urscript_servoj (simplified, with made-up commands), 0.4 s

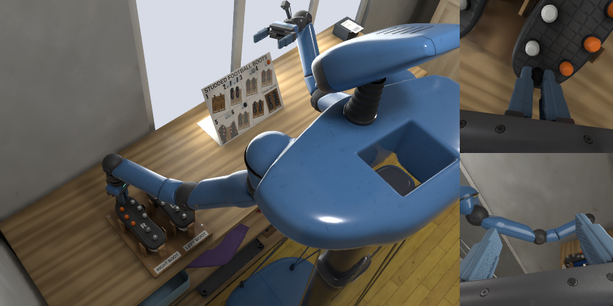R joints 17 47 80 117 -110 148, 565 -167 1445, -26 96 13, 93 29 -24, 94. L joints 27 37 53 0 -90 2, 582 472 943, 0 0 -100, -48 88 0, 14. Torso joints 809. Base. Camera -356 684 2388, 49 -38 -79, -57 -82 4
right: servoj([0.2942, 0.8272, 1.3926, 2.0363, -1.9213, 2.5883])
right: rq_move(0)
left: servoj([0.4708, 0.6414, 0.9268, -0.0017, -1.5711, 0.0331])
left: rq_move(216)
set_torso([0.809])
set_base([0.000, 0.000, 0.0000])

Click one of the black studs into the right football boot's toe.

left: servoj([0.4737, 0.6611, 0.8593, -0.0015, -1.5235, 0.0301])
left: rq_move(254)
